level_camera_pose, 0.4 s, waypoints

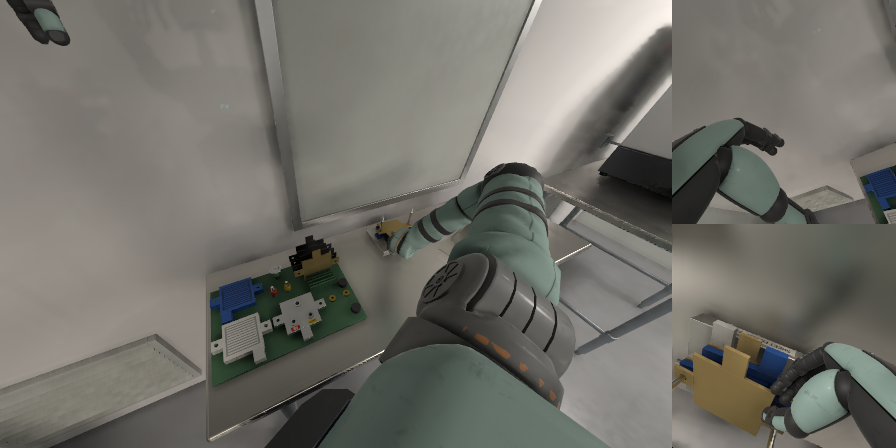R 213 596 600, 4 19 98, -7 98 -18, 13, tips 13 26 104, 18 52 105, 3 52 105. L -258 3 268, 0 100 0, 72 0 -70, 81, tips 13 10 103, 18 -89 104, 3 -90 105. Base. Head -46 41. Camera 691, 0 66 75, 100 0 0
R553649400504519598493598482013t500500500i500500500m500500500 L436501317500600500572500430081t500500500i500500500m500500500 B500500500 E500500

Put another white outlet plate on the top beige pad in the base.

R542640385520524595474595482043t500482500i500517500m500517500
